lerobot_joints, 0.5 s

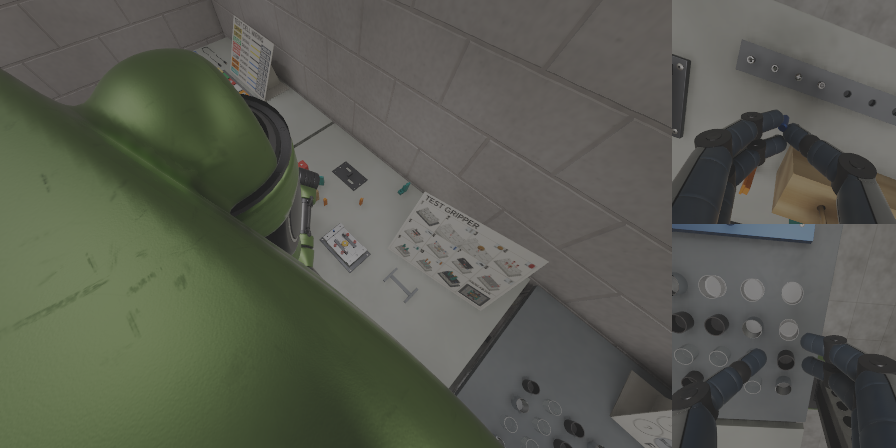R joints 78 18 89 41 -102 103, 250 -690 183, 0 0 -100, -99 -17 0, 30, tips 0 -24 146, 12 23 146, -12 23 146. L joints 47 -10 107 -32 -78 -123, 275 511 92, -3 -5 -100, -24 97 -5, 0, tips 0 8 145, 12 -9 148, -12 -4 145. Torso joints 766. Base. Camera 73 45 930, 29 33 -90, 75 -66 0
{"right_j1.pos": 78.2, "right_j2.pos": 18.1, "right_j3.pos": 89.0, "right_j4.pos": 40.8, "right_j5.pos": -101.8, "right_j6.pos": 102.7, "right_grip.pos": 24, "right_thumb_x.pos": 0.0, "right_thumb_y.pos": -24.1, "right_thumb_z.pos": 145.7, "right_index_x.pos": 11.5, "right_index_y.pos": 22.8, "right_index_z.pos": 146.4, "right_middle_x.pos": -11.5, "right_middle_y.pos": 22.8, "right_middle_z.pos": 146.4, "left_j1.pos": 47.3, "left_j2.pos": -9.6, "left_j3.pos": 106.9, "left_j4.pos": -32.2, "left_j5.pos": -78.1, "left_j6.pos": -123.0, "left_grip.pos": 0, "left_thumb_x.pos": 0.0, "left_thumb_y.pos": 7.9, "left_thumb_z.pos": 145.4, "left_index_x.pos": 11.5, "left_index_y.pos": -9.2, "left_index_z.pos": 147.8, "left_middle_x.pos": -11.5, "left_middle_y.pos": -4.1, "left_middle_z.pos": 145.0, "t1.pos": 766.1, "forward.pos": 0.0, "left.pos": 0.0, "turn_left.pos": 0.0}

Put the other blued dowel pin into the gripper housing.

{"right_j1.pos": 78.2, "right_j2.pos": 18.1, "right_j3.pos": 89.0, "right_j4.pos": 40.8, "right_j5.pos": -101.8, "right_j6.pos": 102.7, "right_grip.pos": 24, "right_thumb_x.pos": 0.0, "right_thumb_y.pos": -24.3, "right_thumb_z.pos": 145.8, "right_index_x.pos": 11.5, "right_index_y.pos": 23.4, "right_index_z.pos": 146.9, "right_middle_x.pos": -11.5, "right_middle_y.pos": 23.4, "right_middle_z.pos": 146.9, "left_j1.pos": 24.1, "left_j2.pos": -17.1, "left_j3.pos": 116.5, "left_j4.pos": -34.6, "left_j5.pos": -87.3, "left_j6.pos": -112.9, "left_grip.pos": 0, "left_thumb_x.pos": 0.0, "left_thumb_y.pos": 4.0, "left_thumb_z.pos": 143.5, "left_index_x.pos": 11.5, "left_index_y.pos": -1.2, "left_index_z.pos": 143.8, "left_middle_x.pos": -11.5, "left_middle_y.pos": -4.5, "left_middle_z.pos": 144.8, "t1.pos": 766.1, "forward.pos": -0.1, "left.pos": 0.0, "turn_left.pos": 0.0}
